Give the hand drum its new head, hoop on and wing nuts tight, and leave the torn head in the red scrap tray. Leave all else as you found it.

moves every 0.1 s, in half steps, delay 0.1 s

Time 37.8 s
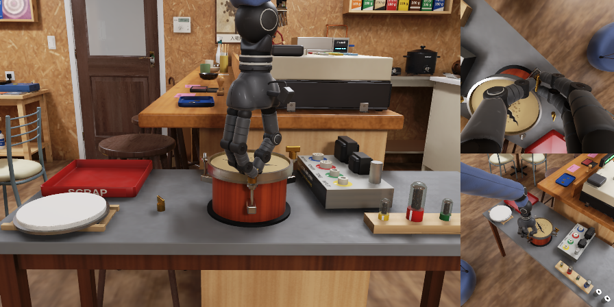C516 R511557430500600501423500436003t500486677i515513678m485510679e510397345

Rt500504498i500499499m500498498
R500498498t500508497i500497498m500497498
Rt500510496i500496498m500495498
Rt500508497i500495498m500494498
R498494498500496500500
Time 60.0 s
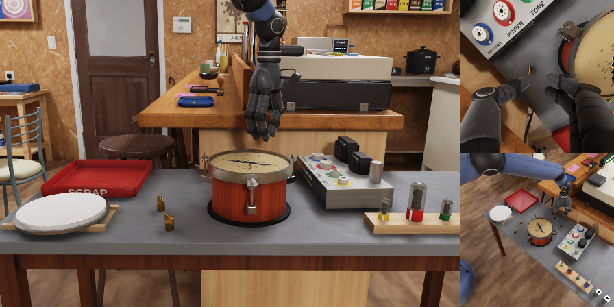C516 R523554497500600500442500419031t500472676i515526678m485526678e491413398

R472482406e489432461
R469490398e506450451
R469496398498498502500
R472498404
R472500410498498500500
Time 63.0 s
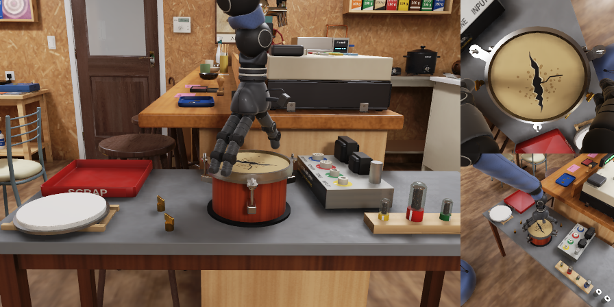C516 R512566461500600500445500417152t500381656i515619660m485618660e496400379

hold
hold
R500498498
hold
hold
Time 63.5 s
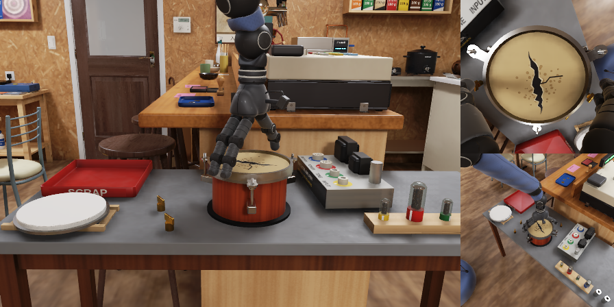C516 R512566461500600500445500417152t500381656i515619660m485618660e496400379

hold
R500496498
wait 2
Rt500502503i500497502m500497502
Rt500511510i500488508m500488508
Rt500512511i500487509m500487509
Rt500515511i500489507m500489507
Rt500514510i500490507m500490507
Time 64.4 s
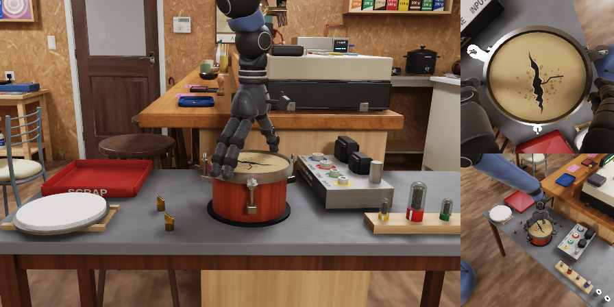C516 R512566461500600500445500417152t500391666i515608667m485607668e496400379

Rt500514509i500486509m500493504
Rt500507503i500493503m500493503
Rt500517507i500484507m500484507
Rt500529511i500476509m500476510
Rt500531511i500476509m500476509
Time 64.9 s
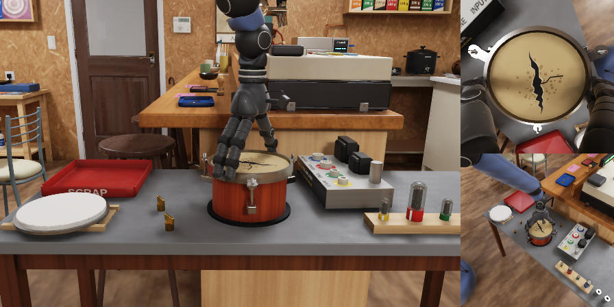C516 R512566461500600500445500417152t500396669i515604670m485604669e496400380

Rt500531512i500475510m500475510
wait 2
R500488498
R500478496
R500468496
R498464496
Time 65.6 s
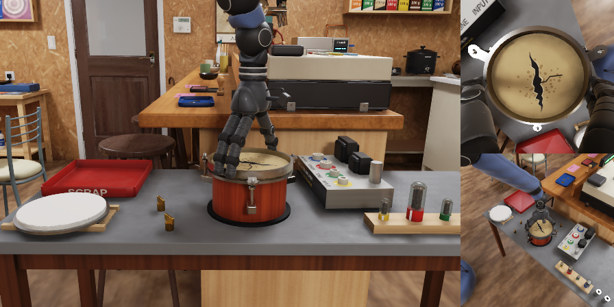C516 R512563461500600500445500417152t500397670i515604670m485603670e495398378

R498460498
R500462498
R500476498
R500490498
hold
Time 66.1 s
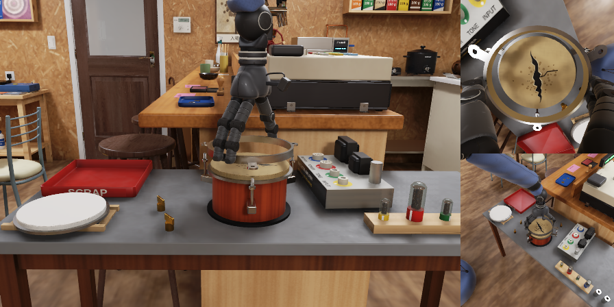C516 R511556461500600500445500417152t500397670i515604670m485603670e494394376

R500494498
hold
hold
hold
R498492496
hold
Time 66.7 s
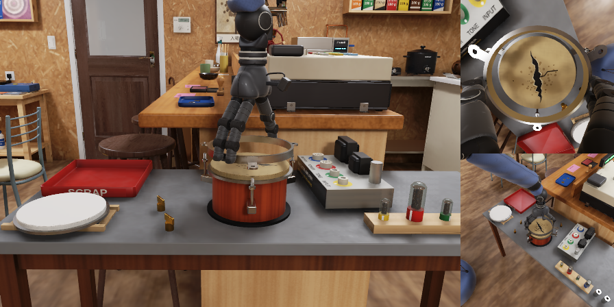C516 R511556461500600500445500417152t500397670i515604670m485603670e494394376

hold
hold
R489492511500502500500
R478488526500504500500e492514529
R462488547500504500500
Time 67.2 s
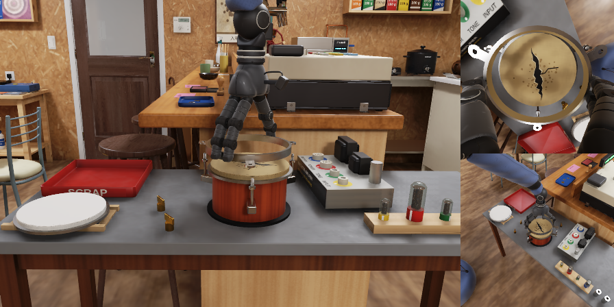C516 R508555465500600500443500418152t500397670i515604670m485603670e493394378

R445492565500506500500
R438496572500508500500
R436496576500508500500
R438494576502508500500
R436494576502506500500
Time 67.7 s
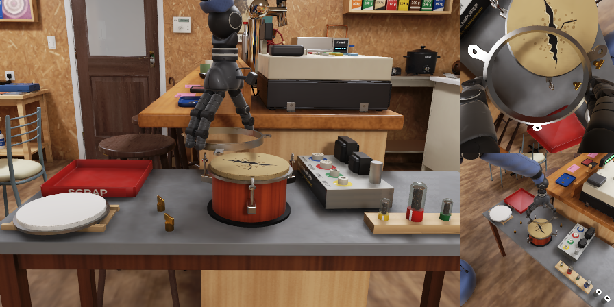C516 R493555484500600500438500422152t500397670i515604670m485603670e488401391

R434496578502506502500e468540569
R436500576502508502500e462540570
R444518567502508500500
R453538556502508500500
R469564537502510500500
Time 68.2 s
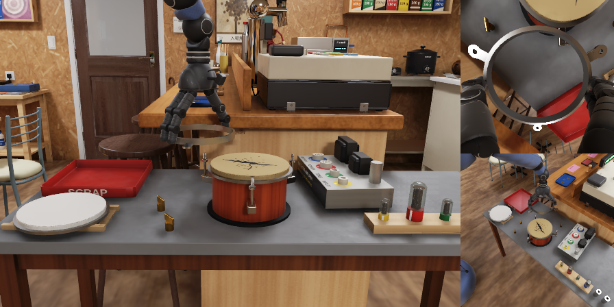C516 R477560504500600499432500427152t500397670i515604670m485603670e478411408

R485584517502510502500
R494594503502508502500
R500588498502506500500
R500570496502504500500
R499548494502504500500
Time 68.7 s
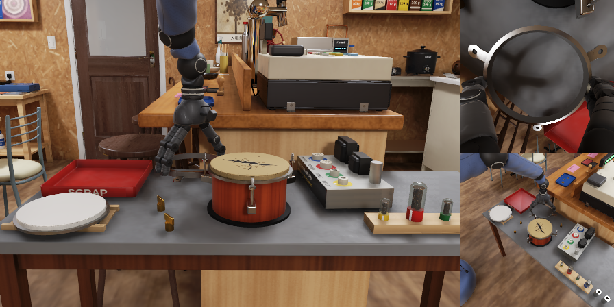C516 R475585507500600499427499432152t500397670i515603670m485603670e478428417

R499530494
R500522496
R500510496
R500500496
hold
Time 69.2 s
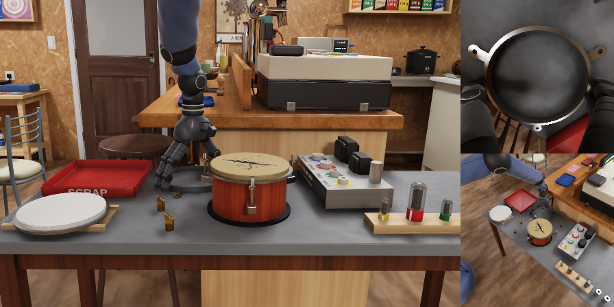C516 R475591507500600500426500433152t500397670i515603670m485603670e479432419

hold
R500496498t500524510i500482508m500480509
Rt500509505i500493504m500493504
Rt500499500i500501500m500501500
Rt500498498i500502498m500502498
Rt500497497i500503497m500503497
Rt500497497i500504497m500504497
Rt500488490i500512492m500512492
Rt500488490i500511493m500511493
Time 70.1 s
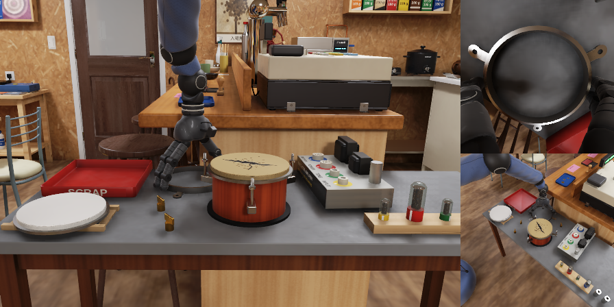C516 R475591507500600500426500433152t500387662i515613664m485613664e479432419

Rt500491492
hold
hold
Rm500501499
R500492496
R500478496
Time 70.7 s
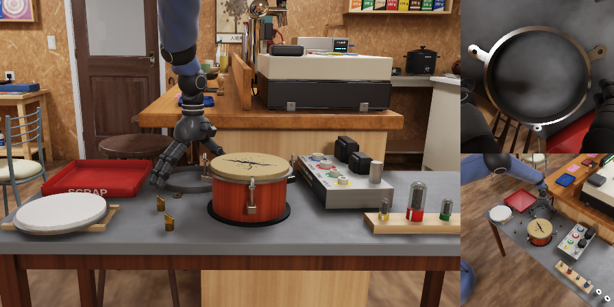C516 R475591507500600500426500433152t500381657i515618660m485617661e479432419

R500458496
R500430496500498500500
R498408496500494500500e493452485
R501396494500492500500e488442483
R503394492500492500500
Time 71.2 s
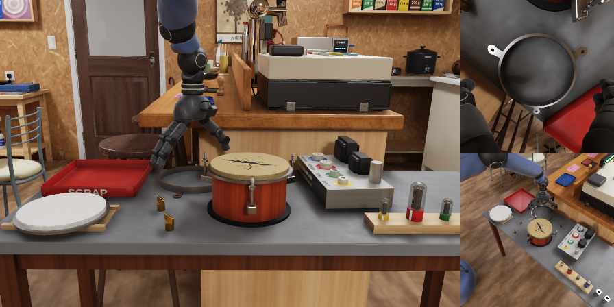C516 R475572507500600501429500430152t500381657i515618660m485617661e479419413

R518406476500492500500
R532422455498490500500
R551448435498490500500
R560472423498490498500
R563492416498492498500e530480451
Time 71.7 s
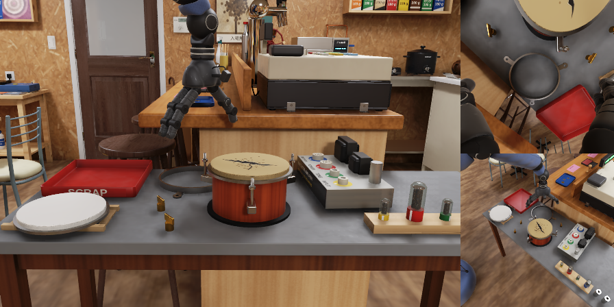C516 R487554492500600501436500423152t500381657i515618660m485617661e486405397

R563496416500492500500e526480452
R563496414500492500500e524482454
R563494414498492498500
R561496418498492498500
R558498425500492500500
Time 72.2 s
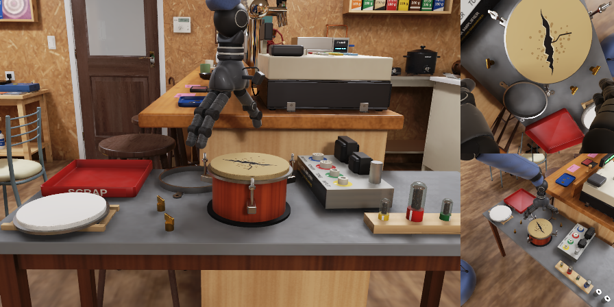C516 R505554469500600501442501419152t500381657i515618660m485617661e492396381

R545500440
R531500459498498500500
R518500474498498498500
R509502485
R503502490500498500500
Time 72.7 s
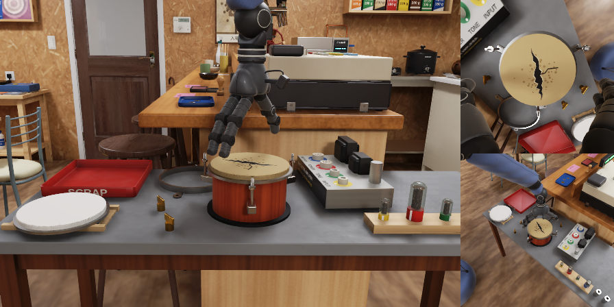C516 R511555461500600500444500417152t500381657i515618660m485617661e494394375

R501500494
hold
hold
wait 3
R500498498
hold
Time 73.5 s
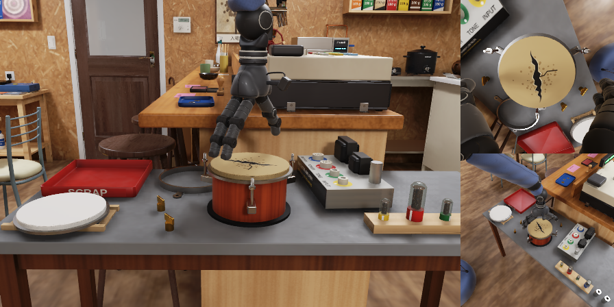C516 R511556461500600500445500417152t500381657i515618660m485617661e495394375

hold
hold
R500510498
R500528498
R500542498
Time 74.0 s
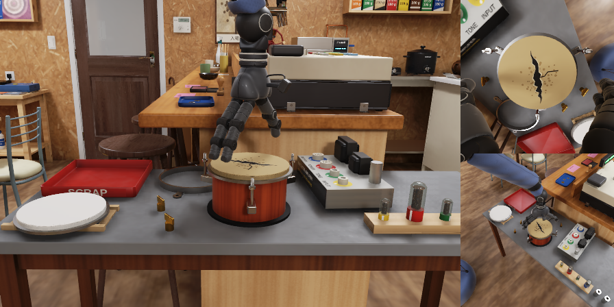C516 R512561461500600500445500417152t500381657i515618660m485617661e495397377

R500548498
R498540498
R498526496
hold
R500498496
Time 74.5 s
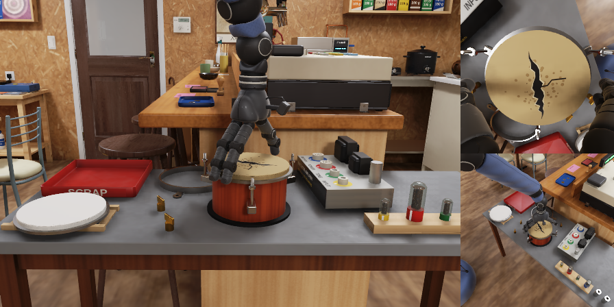C516 R512569461500600500445500417152t500381657i515618660m485617661e498403380

hold
hold
Rt500504504i500495502m500495502
Rt500512511i500487509m500487509
Rt500512511i500487509m500487509
Rt500514510i500489508m500489508
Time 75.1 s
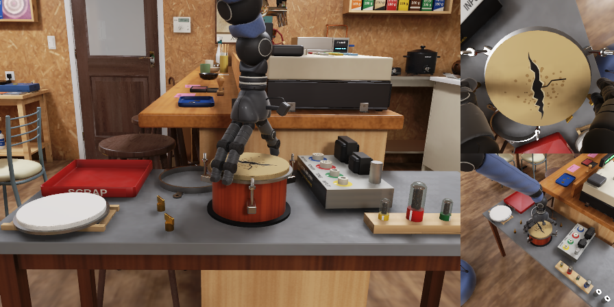C516 R512569461500600500445500417152t500388663i515611665m485610666e498403380

Rt500515510i500488508m500487509
Ri500487508m500499500
Rt500504502i500496501m500497501
Rt500509504i500491503m500491503
Rt500516507i500486506m500485507
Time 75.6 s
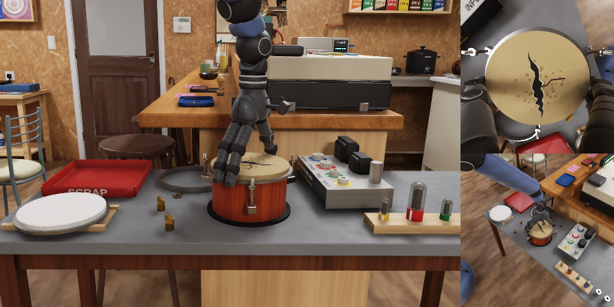C516 R512569461500600501445500417152t500396670i515604670m485604670e498403380

Rt500518508i500485507m500485507
Rt500519508i500485507m500485507
hold
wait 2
R498482498
R498464498
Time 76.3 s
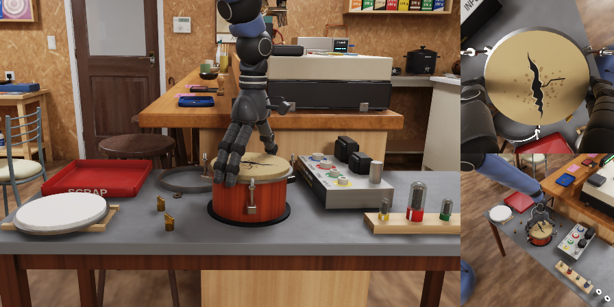C516 R512568461500600500445500417152t500397670i515603671m485603671e498402379

R496452498500502500500
R488448501
R461458513500502500500e483486512
R434468526500504500500
R413482534
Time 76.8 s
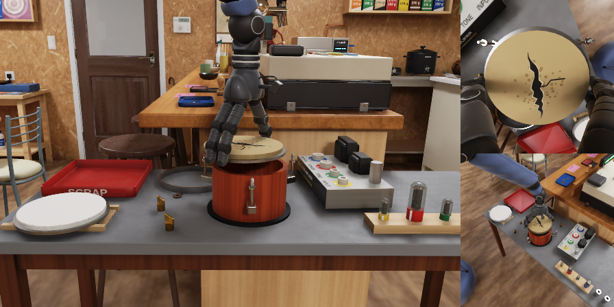C516 R501556465500600500442500418152t500397670i515603671m485603671e493395379

R403492538500504500500
R399496539
R401496539500504500500
R399496539
R399496539500504502500
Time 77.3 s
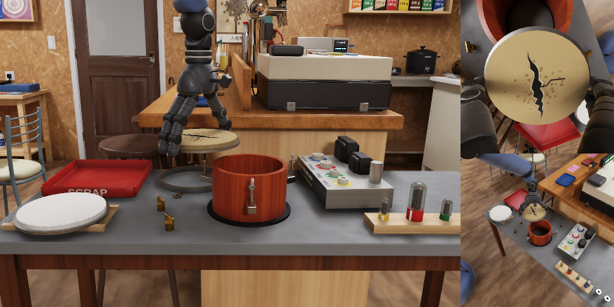C516 R477556476501600500440500420152t500397670i515603671m485603671e489399388

R399496539500504502500e474524552
R401496537500504500500e467520555
R399496539e465522555
R401496539502504502500e460522554
R401496539
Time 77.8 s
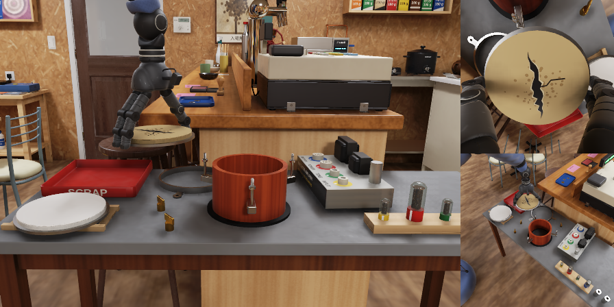C516 R446556489501600500436500423152t500397670i515603671m485602671e479402402

R401496539500504502500
R401498539500504502500
R401504539502504502500
R407522536502504502500
R418544529500504502500
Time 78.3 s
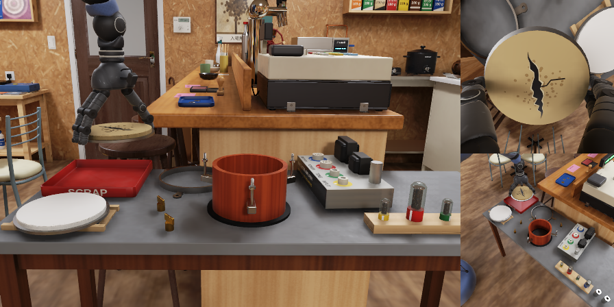C516 R422559499500600500434500425152t500397670i515603671m485602671e463406417

R442568521500504502500t500518508m500484507
R465580513502504502500
R486568505502504502500
R496548498
R502528496
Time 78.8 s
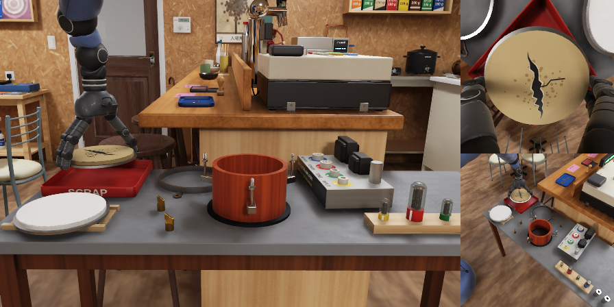C516 R413578503500600499431499428152t500396670i515603671m485602671e454418428

R500514496
R500508496
hold
R500498498
hold
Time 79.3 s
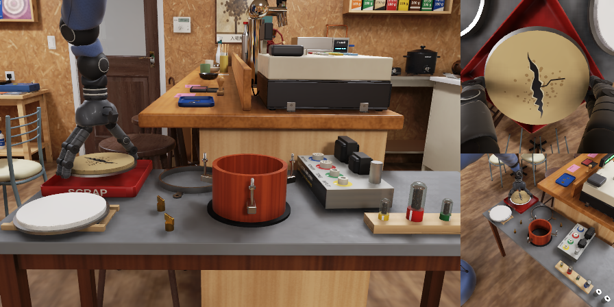C516 R413581503500600500431500427152t500396670i515603671m485602671e454420429

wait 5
R502496498
hold
hold
hold
R500506500
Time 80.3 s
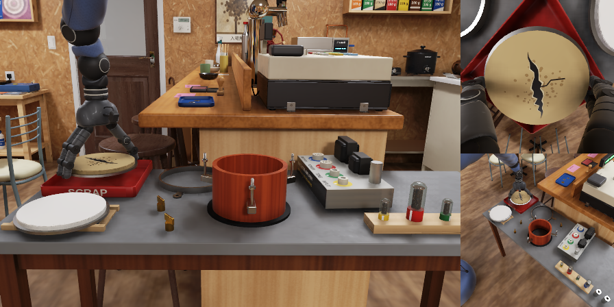C516 R413581503500600500431500427152t500396670i515603671m485602671e455420429

R502518504
R502526502
R500530498
R500524498502502500500
R500516498
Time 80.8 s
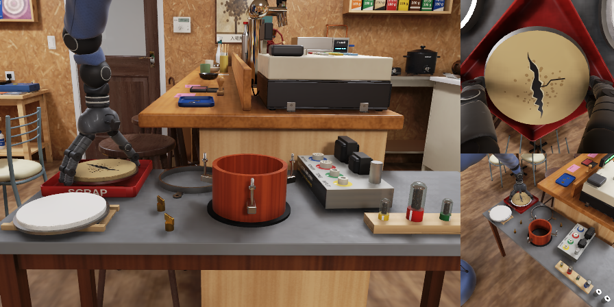C516 R414588504500600500431500428152t500396670i515603671m485602671e453424432

R500504496
R500498496
hold
hold
Rt500509504i500493503m500492504
Rt500499500i500500501m500500501
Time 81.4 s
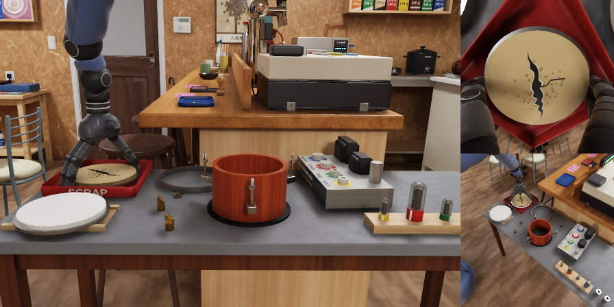C516 R414590504500600500431500428152t500396670i515603671m485602671e453425432

Rt500499499i500502499m500502499
Rt500498498i500503498m500503498
Rt500497497i500503496m500504496
Rt500492494i500508494m500508494
Rt500492493i500508494m500508494
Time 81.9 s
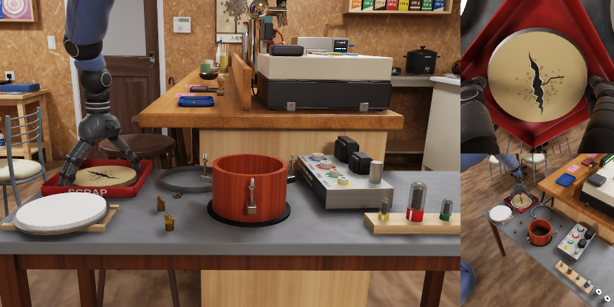C516 R414590504500600500431500428152t500393667i515606668m485606668e453425432

Rt500494495
hold
hold
hold
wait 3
R500486498
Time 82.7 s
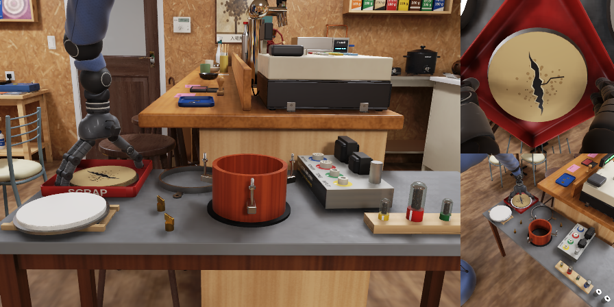C516 R414589504500600500431500428152t500386661i515613663m485613663e453425432

R500472498
R500462496
R500456496e494480495
R499454488500498498500e495476492
R496452476500494498500e507476485
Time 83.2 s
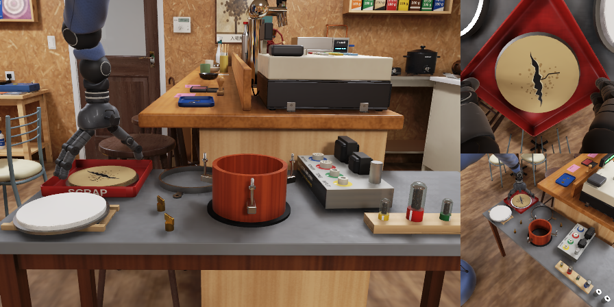C516 R413579502500600501432501427152t500386661i515613663m485613663e454419429

R498458452500494500500e522476478
R499468422500494500500
R496476404500492500500
R495486398498492500500
R495492398498494500500
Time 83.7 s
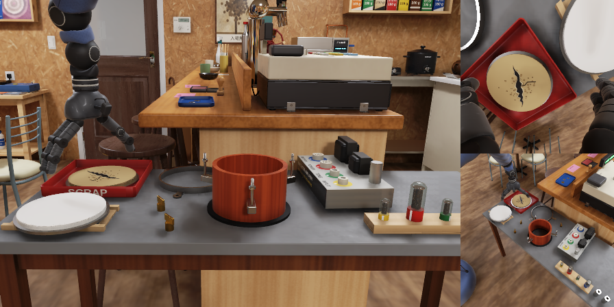C516 R413573479500600501437501422152t500386661i515613663m485613663e465411419

R495494398498494500500
R495492396498494498500e530490471
R495492396498492498500e528486472
R495492400498492500500e526492474
R496496406498494500500e524496478
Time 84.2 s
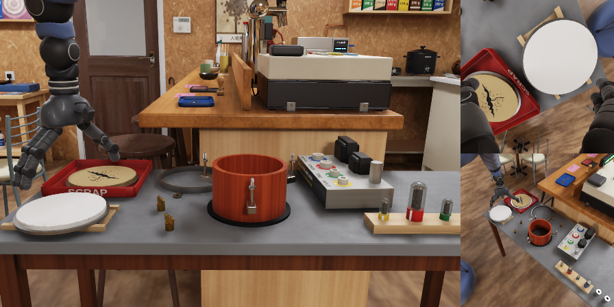C516 R411572452500600501442501418152t500386661i515613663m485613663e475407409

R497502424498496500500
R498512452498496500500
R498516478
R499514490
R500510496
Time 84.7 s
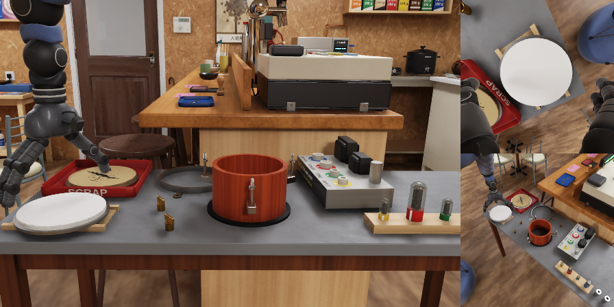C516 R411575443500600500444500417152t500386661i515613663m485613663e477409408

R500504498
R498500498
hold
hold
hold
R498512500t500495496i500505497m500505497
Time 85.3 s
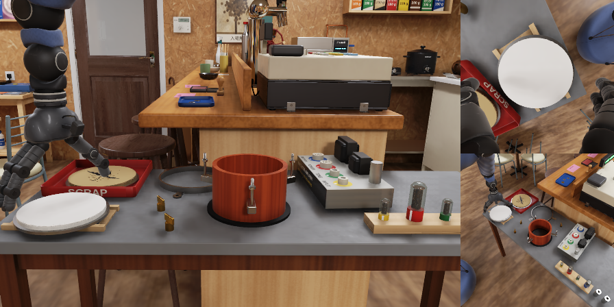C516 R411576443500600500444500417152t500386661i515613663m485613663e477410409

R498530502
R498544504
R498550502m500502499
R498542498t500500499e492534525
R500526498e493522517
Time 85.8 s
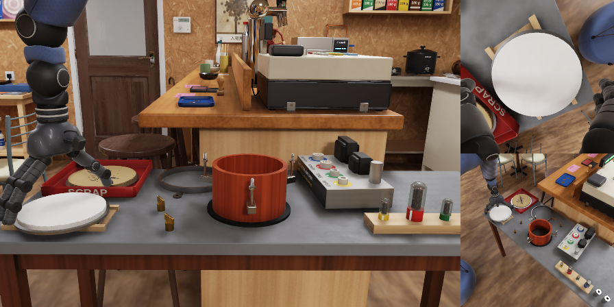C516 R411588444500600500444500417152t500381657i515617661m485619660e475418415

R500508498e501512506
R500500496e506512501
hold
hold
hold
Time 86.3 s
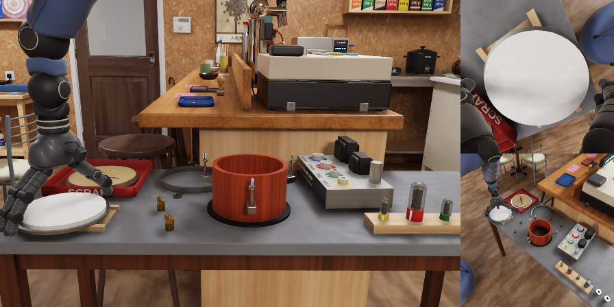C516 R411590444500600500444500417152t500381656i515617661m485619660e475419416

hold
hold
R498498498
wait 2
R500496498
hold
Rt500508508i500491506m500490506
Rt500512511i500487509m500487509
Rt500511510m500488508
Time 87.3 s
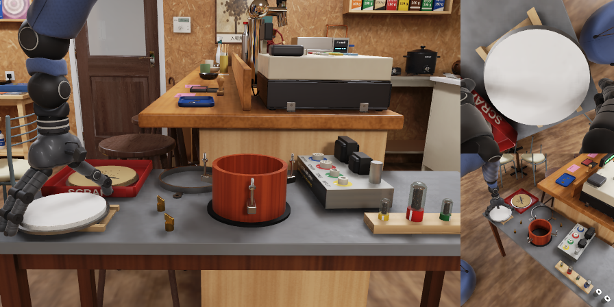C516 R410590444500600500444500417152t500385660i515614663m485614663e475419416

Rt500513510i500491506m500491506
Rt500513509i500487509m500486509
Ri500487508m500487508
Rt500505502i500496501m500497501
Rt500512505i500492502m500493502
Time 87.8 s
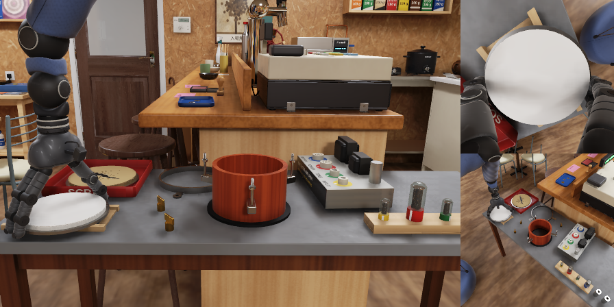C516 R410589444500600500444500417152t500396670i515603671m485603671e475419416

Rt500519508i500487504m500489504
Rt500521509i500485506m500486506
Ri500485507
hold
Ri500485507
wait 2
R500478498
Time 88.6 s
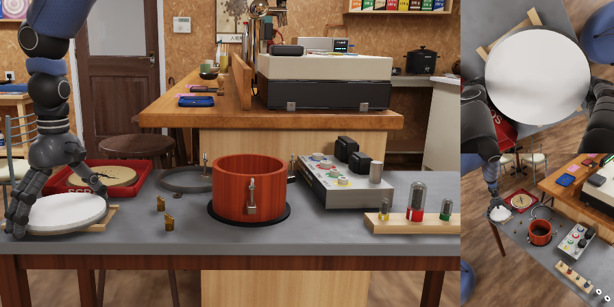C516 R410590444500600500444500417152t500397670i515603670m485603670e475419416

R500454498
R500426496
R502404496e502432456
R512398499e492414449
R526402504e499422442
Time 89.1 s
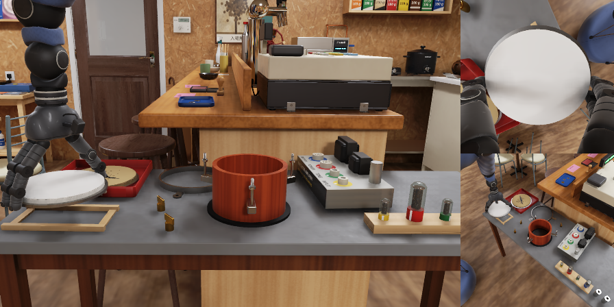C516 R412570444500600501444500417152t500397670i515603670m485603670e476403405

R553420507e520446434
R579440511
R598462514
R604482517500500498500e528486455
R606494517e521492468
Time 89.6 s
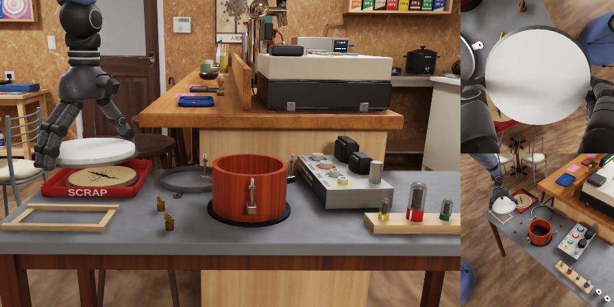C516 R433556448499600500444499417152t500397670i515603670m485603670e484392387

R606496517e520496470
R606496515e518498474
R608496515
R606496515t500519508i500484507
R606496515
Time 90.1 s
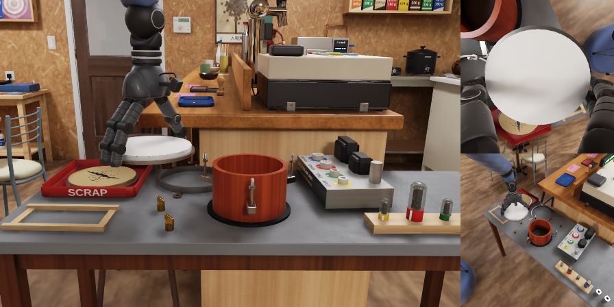C516 R463556453499600500444499417152t500397670i515603670m485603670e490391378

R606496517
R606496517e508508497
R606496515e506510503
R604494515e508514505
R602496515
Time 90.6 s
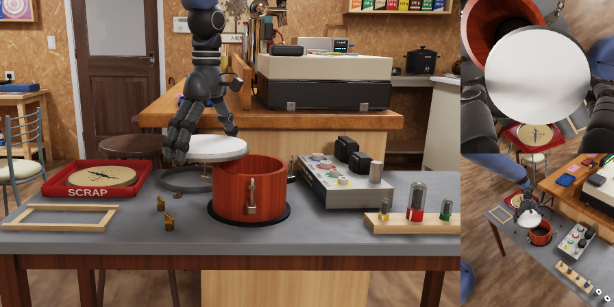C516 R493556458499600500444499417152t500397670i515603670m485603670e492391376

R598500514
R577506509
R553510506
R526512504
R508512499
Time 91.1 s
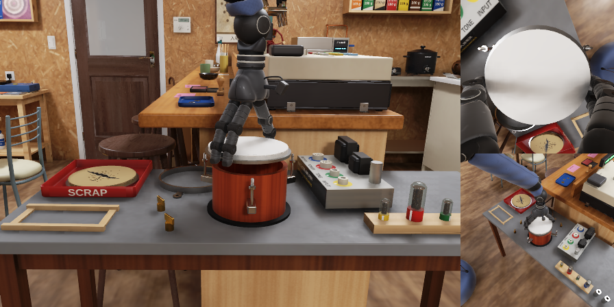C516 R511559461500600500444500417152t500397670i515603670m485603670e495396377

R500508496t500518508i500483507
R498504496
hold
R500498498
hold
